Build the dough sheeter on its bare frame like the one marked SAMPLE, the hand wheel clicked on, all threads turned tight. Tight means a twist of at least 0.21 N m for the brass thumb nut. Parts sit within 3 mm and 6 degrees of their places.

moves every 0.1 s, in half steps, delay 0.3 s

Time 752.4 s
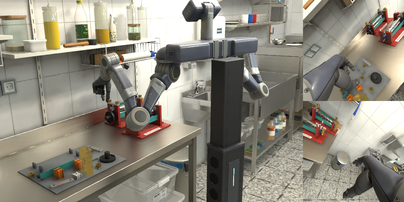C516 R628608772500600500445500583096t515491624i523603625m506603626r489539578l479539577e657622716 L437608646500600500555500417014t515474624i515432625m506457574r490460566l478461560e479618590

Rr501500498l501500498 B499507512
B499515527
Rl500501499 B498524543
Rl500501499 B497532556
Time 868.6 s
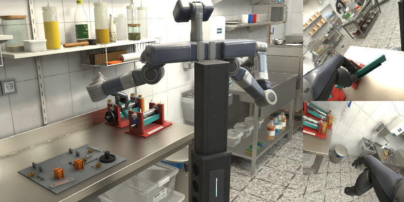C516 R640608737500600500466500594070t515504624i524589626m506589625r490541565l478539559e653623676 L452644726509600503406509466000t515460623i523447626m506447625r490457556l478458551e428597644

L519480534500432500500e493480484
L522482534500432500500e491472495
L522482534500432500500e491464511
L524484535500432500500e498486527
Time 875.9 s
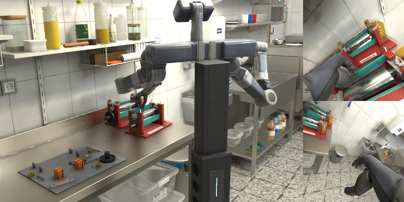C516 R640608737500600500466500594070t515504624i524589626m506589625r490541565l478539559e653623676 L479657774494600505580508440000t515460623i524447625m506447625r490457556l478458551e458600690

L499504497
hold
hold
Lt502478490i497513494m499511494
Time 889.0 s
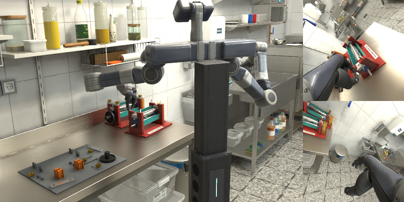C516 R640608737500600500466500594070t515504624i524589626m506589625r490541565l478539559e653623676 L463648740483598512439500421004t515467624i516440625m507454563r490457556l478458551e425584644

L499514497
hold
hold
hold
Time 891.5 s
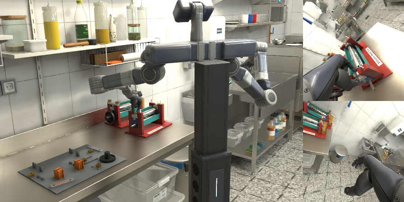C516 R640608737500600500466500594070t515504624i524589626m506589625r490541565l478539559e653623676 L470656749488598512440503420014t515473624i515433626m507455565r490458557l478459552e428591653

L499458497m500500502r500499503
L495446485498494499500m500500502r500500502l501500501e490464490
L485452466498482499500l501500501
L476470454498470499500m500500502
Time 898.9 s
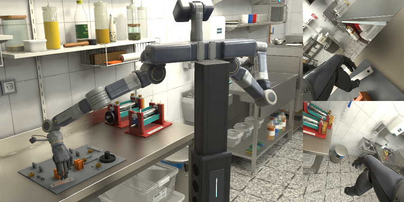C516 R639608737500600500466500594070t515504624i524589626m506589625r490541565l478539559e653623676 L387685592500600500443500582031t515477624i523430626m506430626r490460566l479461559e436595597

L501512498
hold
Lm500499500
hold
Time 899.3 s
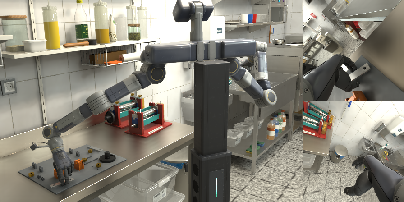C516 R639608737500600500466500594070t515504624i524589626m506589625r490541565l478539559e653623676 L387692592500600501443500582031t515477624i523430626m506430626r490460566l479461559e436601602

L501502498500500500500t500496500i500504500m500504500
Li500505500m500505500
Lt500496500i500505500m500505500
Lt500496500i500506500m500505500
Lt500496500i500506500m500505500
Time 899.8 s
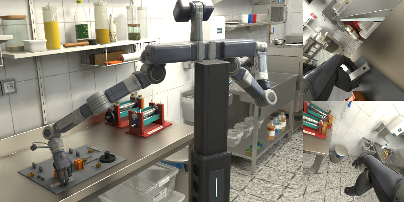C516 R640608737500600500466500594070t515504624i524589626m506589625r490541565l478539559e653623676 L387693592500600500443500582030t515476624i523431625m506431625r490460566l479461559e436601602

Lt500499500i500506500m500503500
Lt500496499i500503499m500502499
Lt501487497i499505498m500505498r500500497l500500498
Lt502479494i499508497m499508496
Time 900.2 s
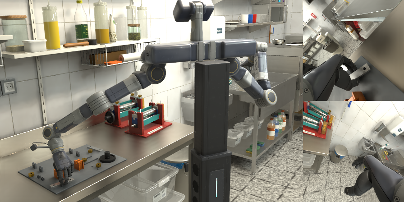C516 R640608737500600500466500594070t515504624i524589626m506589625r490541565l478539559e653623676 L387692592500600500443500582021t515473625i524436626m506436626r490460566l479461559e436601602

Lt502479494i499509497m499509496r500500497l501500497
Lt502479494i499511497m499510496r500500497
L502504501r500500497l501499498e503508499
Lm500510496r500500497l500500498e511522497
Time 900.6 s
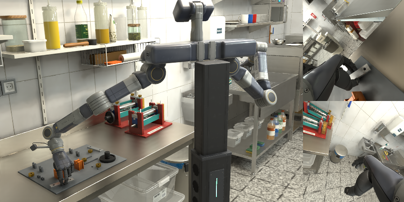C516 R640608737500600500466500594070t515504624i524589626m506589625r490541565l478539559e653623676 L387693592500600500443500582019t515472624i524437626m506437626r490460564l479461558e436601602

Lr500500497l500500498e515530497
Le518532501
Lr500499497l500499498e517532503
Le516532505
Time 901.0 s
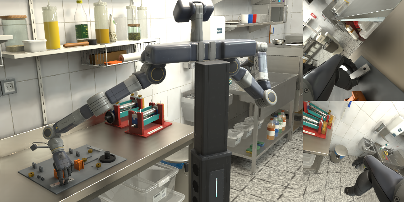C516 R640608737500600500466500594070t515504624i524589626m506589625r490541565l478539559e653623676 L387693592500600500443500582018t515471624i524438626m506437625r490460561l479460555e437603602

Le517532507
Lt502479493r499499499l500499498e516532509
L500504500e514530513
Le514528515
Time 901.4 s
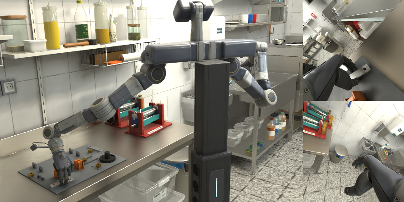C516 R640608737500600500466500594070t515504624i524589626m506589625r490541565l478539559e653623676 L387693592500600500443500582018t515471624i524438626m506437625r491459558l479459553e440609602

Lr500499499e513528517
Le512526519
Le511524520
Le510524522
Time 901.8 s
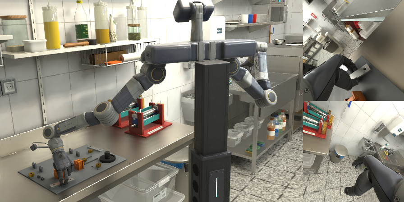C516 R640608737500600500466500594070t515504624i524589626m506589625r490541565l478539559e653623676 L387693592500600500443500582018t515471624i524438626m506437625r490459557l478458551e443616604

Le509522524
Le509520524
Le508518526
Le506518526
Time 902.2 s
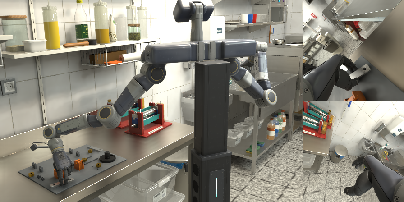C516 R640608737500600500466500594070t515504624i524589626m506589625r490541565l478539559e653623676 L387693592500600500443500582018t515471624i524438626m506437625r490458556l478458551e445621608

Le505514528
Le505512528
Le503512530
Le502510529
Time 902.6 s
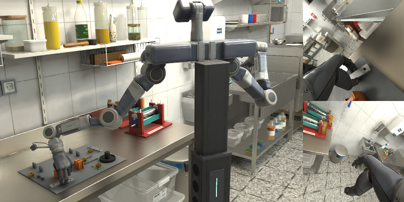C516 R640608737500600500466500594070t515504624i524589626m506589625r490541565l478539559e653623676 L387693592500600500443500582018t515471624i524438626m506437625r490458556l478458551e447625614

Le502508529
Le501506531
Le498504531
Le498502531
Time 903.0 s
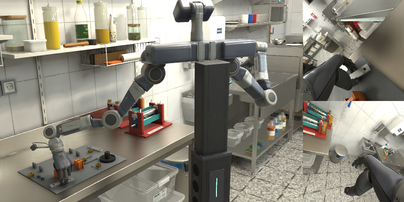C516 R640608737500600500466500594070t515504624i524589626m506589625r490541565l478539559e653623676 L387693592500600500443500582018t515471624i524438626m506437625r490458556l478458551e447627620

Le496500530
L500498500t503479493i497511496r500499499e497500529
L500476500e502502520
L502446501500502500500
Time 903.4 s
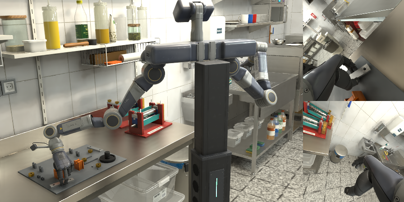C516 R640608737500600500466500594070t515504624i524589626m506589625r490541565l478539559e653623676 L387693592500600500443500582018t515471624i524438626m506437625r490458556l478458551e447628626

L512424519500512500500
L526418543500526500500
L536426565500542500500
L543438578500556500500
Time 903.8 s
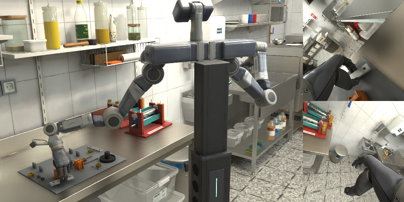C516 R639608737500600500466500594070t515504624i524589626m506589625r490541565l478539559e653623676 L387687593500600500443500582018t516471624i523437626m506438625r490457556l478458551e448629631

L546450584500562500500
L544456583500566500500
L543462578500566500500
L542468575500566500500
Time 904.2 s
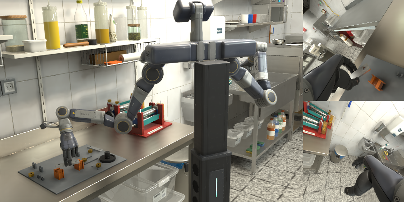C516 R639608737500600500466500594070t515504624i524589626m506589625r490541565l478539559e653623676 L394672605500600500470500595018t516471624i523437626m506438625r490457556l478458551e462639636

L540472574501566498500
L537474572501566498500
L536476569500566500500
L537478568500566500500
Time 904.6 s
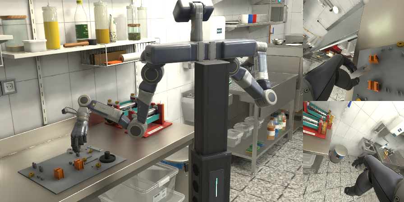C516 R640608737500600500466500594070t515504624i524589626m506589625r490541565l478539559e653623676 L403663623500600499519501598018t516471624i523437626m506438625r490457556l478458551e478646636

L535478567500566500500
L533480566502566501500
L534482564503566499500
L534482564501566498500t501480493
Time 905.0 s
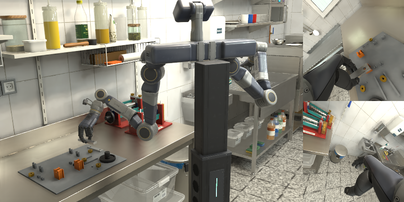C516 R640608737500600500466500594070t515504624i524589626m506589625r490541565l478539559e653623676 L412658639500600499564501577018t516471624i523437626m506438625r490457556l478458551e491648634

L533482563500566500500
L533484563500568500500
L534486564500568500500
L534484564502566501500
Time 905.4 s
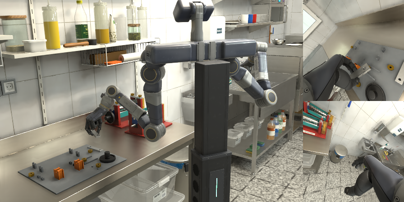C516 R640608737500600500466500594070t515504624i524589626m506589625r490541565l478539559e653623676 L420654654500600500593500536018t516471624i523437626m506438625r490457556l478458551e499648632

L534484564503566499500
L533486563501566498500
L533486563500566500500
L534486564502566501500
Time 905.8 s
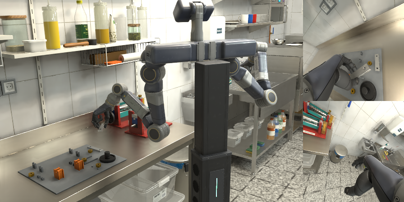C516 R640608737500600500466500594070t515504624i524589626m506589625r490541565l478539559e653623676 L427650668499600500599501486018t515471624i523438626m506438625r490457556l478458551e503648630

L533486566503566499500
L535488567501566498500
L537488568500566500500
L536488569500566500500e444494516
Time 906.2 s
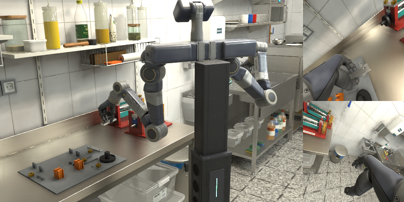C516 R640608737500600500466500594070t515504624i524589626m506589625r490541565l478539559e653623676 L435647683499600500580501440018t515471624i523438626m506438625r490457556l478458551e500648631

L537488572501566498500e436492518
L537488572501566498500
L541488577503566499500
L542488580503566499500
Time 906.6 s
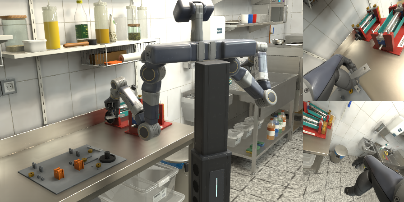C516 R640608737500600500466500594070t515504624i524589626m506589625r490541565l478539559e653623676 L443645699499600500541501409018t515471624i523438626m506438625r490457556l478458551e489648635

L546490584501566498500
L547490590501564498500
L548492593503562499500
L548494593503556499500
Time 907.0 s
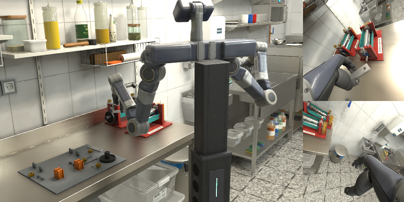C516 R640608737500600500466500594070t515504624i524589626m506589625r490541565l478539559e653623676 L452642716500600501492501400018t515471624i523438626m506438625r490457556l478458551e475644642

L547500590502538501500
L542506582502520501500
L529520554
L514530524
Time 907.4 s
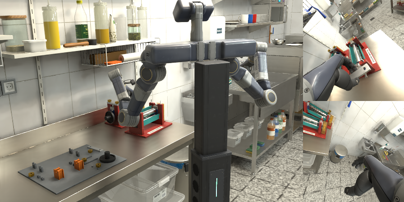C516 R640608737500600500466500594070t515504624i524589626m506589625r490541565l478539559e653623676 L463641736501600501448501415018t515471624i523438626m506438625r490457556l478458551e464636657

L501524505501498498500
L498508499501500498500
hold
hold
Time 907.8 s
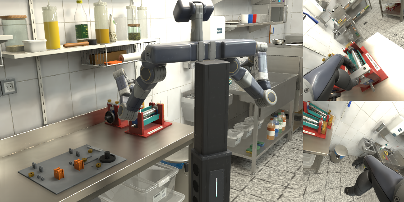C516 R640608737500600500466500594070t515504624i524589626m506589625r490541565l478539559e653623676 L470645749500600501440501420018t515471624i523438626m506438625r490457556l478458551e463632664

hold
hold
L500500496502498504500
L499500495508496509500
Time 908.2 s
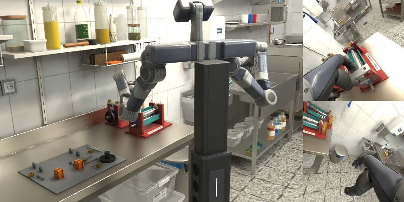C516 R640608737500600500466500594070t515504624i524589626m506589625r490541565l478539559e653623676 L470646749501600501440502420018t515471624i523438626m506438625r490457556l478458551e464632664

L499502495510494510500
L500504496507496508500t500479494i499511497
L499508497
L498510499
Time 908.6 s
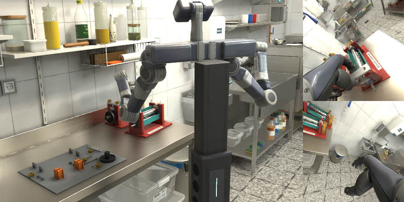C516 R640608737500600500466500594070t515504624i524589626m506589625r490541565l478539559e653623676 L470646749497600505441502419018t515471624i523438626m506438625r490457556l478458551e465634663

L497512498
L497510498
L498510496
L498510496
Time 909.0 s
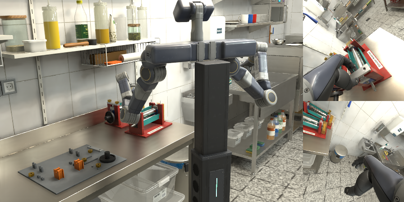C516 R640608737500600500466500594070t515504624i524589626m506589625r490541565l478539559e653623676 L470648749494600507442502418018t514471624i523438626m506437626r490457556l478458551e466635661

L498508499
L498508499
L499510497t502479493
L498510496
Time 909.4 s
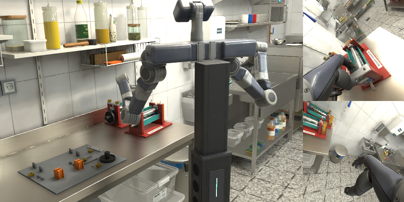C516 R640608737500600500466500594070t515504624i524589626m506589625r490541565l478539559e653623676 L470651749494600506442502418018t514471624i524438626m506437626r490457556l478458551e467636660

L497508498
hold
hold
hold
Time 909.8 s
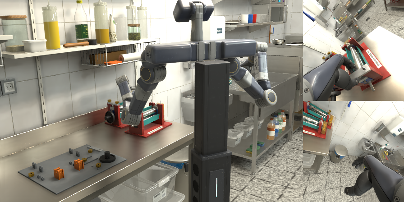C516 R640608737500600500466500594070t515504624i524589626m506589625r490541565l478539559e653623676 L470653749494600506442502418018t515471624i524438626m506437626r490457556l478458551e467637659

Lt502484495i499508497m500508497
Lt500495499i500503499m500503499
Lt500501500i500499500m500499500
Lt500502500i500498500m500498500
Lt500503500i499497500m500497500
Lt500504500i499496500m500496500
Lt500507500i500491500m500492500r500502504l500501504
Lt500504500i500493500r500501503l500501503
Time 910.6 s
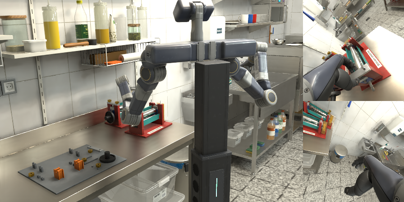C516 R640608737500600500466500594070t515504624i524589626m506589625r490541565l478539559e653623676 L469653749494600506442502418022t515473625i524436626m507436626r490457556l478458551e467637659

Lr500502507l501502506
Lm499499500r500501504l500501503
L502494497m499500499l500500503
L499470497r500500502l500500502
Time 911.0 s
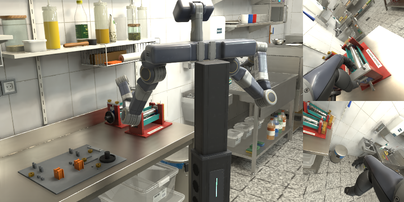C516 R640608737500600500466500594070t515504624i524589626m506589625r490541565l478539559e653623676 L469653749494600507442502418035t515479625i523428626m507428626r490459558l478459553e467637659

L495446493500498500500r500500502
L474446469500488500500r500500502l500500502
L449462445500476500500i500501500r500500502
L440484433499468497500r500500502l501500501
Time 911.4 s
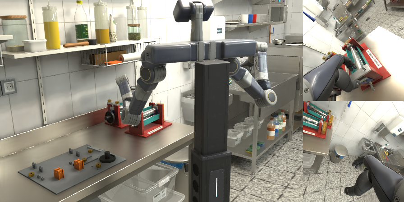C516 R640608737500600500466500594070t515504624i524589626m506589625r490541565l478539559e653623676 L469651749494600507442502418037t515479625i523427626m506427625r490460563l478460557e467636660

L441498434499464497500e507520456
L445508440498462499500
L449512445498462499500
L454512448498462499500
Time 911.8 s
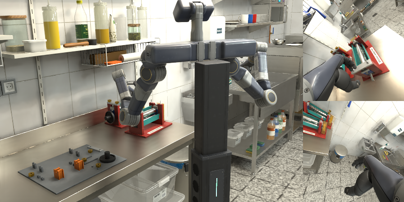C516 R640608737500600500466500594070t515504624i524589626m506589625r490541565l478539559e653623676 L461642740494600506456502410036t515479625i523428626m506427625r490460565l478460559e466637656

L456512452498462499500
L458514453498462499500
L458514453499462497500
L458514453499462497500
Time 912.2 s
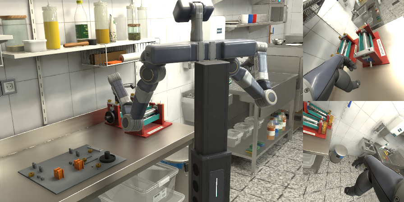C516 R640608737500600500466500594070t515504624i524589626m506589625r490541565l478539559e653623676 L449645728494600503483502401036t515479625i523428626m506427625r490460566l479460559e470642647

L457516454498462499500
L459518455500462500500
L461518456501462498500
L461518456501462498500
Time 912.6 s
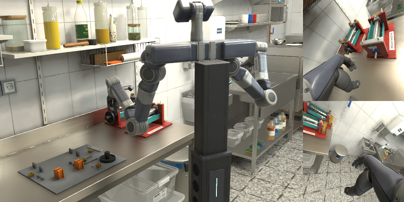C516 R640608737500600500466500594070t515504624i524589626m506589625r490541565l478539559e653623676 L440648718495600501512502401036t515479625i523428626m506427625r490460566l479460559e476645642

L461520456499462497500
L461522456499462497500
L459522455500462500500
L460524454500462500500
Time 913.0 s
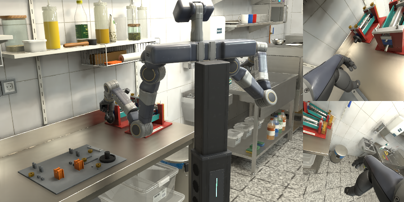C516 R640608737500600500466500594070t515504624i524589626m506589625r490541565l478539559e653623676 L431652709496600500540502408036t515479625i523428626m506427625r490460566l479460559e482647638

L458526453501462498500
L458530453501462498500
L456534452501462498500
L456540449501462498500
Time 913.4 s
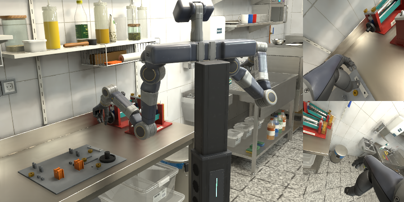C516 R640608737500600500466500594070t515504624i524589626m506589625r490541565l478539559e653623676 L422657699498600499565501424036t515479625i523428626m506427625r490460566l479460559e487648636

L454546448500462500500
L456558452500466500500
L462568457502472501500
L475562472502484501500
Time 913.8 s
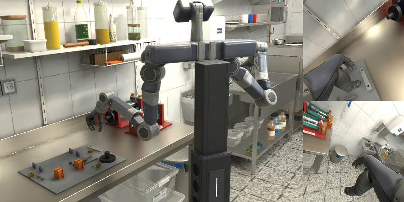C516 R640608737500600500466500594070t515504624i524589626m506589625r490541565l478539559e653623676 L413664689500600500584500446036t515479625i523428626m506427625r490460566l479460559e491648635

L489550487500494500500
L499528495
hold
L501500498
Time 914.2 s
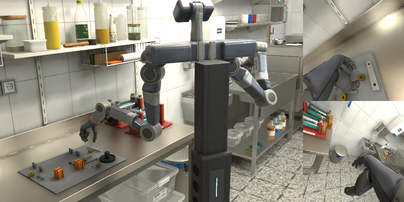C516 R640608737500600500466500594070t515504624i524589626m506589625r490541565l478539559e653623676 L405678681500600500593500463036t515479625i523428626m506427625r490460566l479460559e494648634

hold
L499502497
L499514497
L501530498
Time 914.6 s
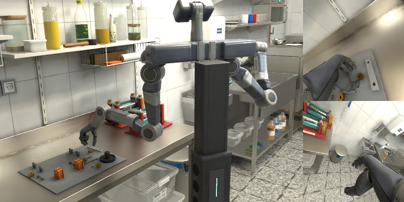C516 R640608737500600500466500594070t515504624i524589626m506589625r490541565l478539559e653623676 L405682680500600500593500464036t515479625i523428626m506427625r490460566l479460559e495649633

L501536498
L501536498
L499528497
L499520497
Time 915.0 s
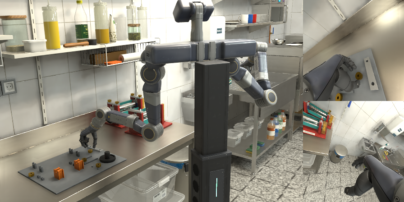C516 R640608737500600500466500594070t515504624i524589626m506589625r490541565l478539559e653623676 L405686680500600500593500464036t515479625i523428626m506427625r490460566l479460559e496649633

L499510497
L501504498
hold
hold
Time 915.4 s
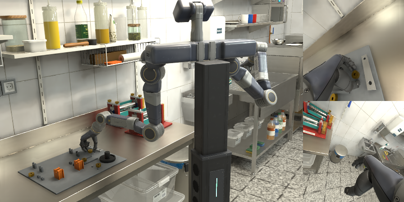C516 R640608737500600500466500594070t515504624i524589626m506589625r490541565l478539559e653623676 L405692680500600500593500464036t515479625i523428626m506427625r490460566l479460559e497649633

Lt500495500i500506500m500504500
Lt500489500m500511500
Lt500492500i500507500
Lt500495500i500506500m500505500
Lt501493498i500505499m500503499
